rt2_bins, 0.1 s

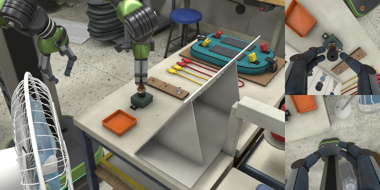R 511 -111 165, 0 0 -100, -7 -100 0, 28, tips 0 -23 145, 12 22 147, -12 22 147. L 636 115 108, 0 -2 -100, -71 70 -1, 34, tips 0 26 145, 12 -25 146, -12 -25 146. Base. Camera 1241 -461 647, -58 56 -59, 70 72 -1

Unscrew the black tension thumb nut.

0 128 128 128 128 128 128 198 128 128 128 128 128 128 128 128 128 128 128 128 128 128 85 187 128 128 128 128 128 128 128 128 128 128 128 128
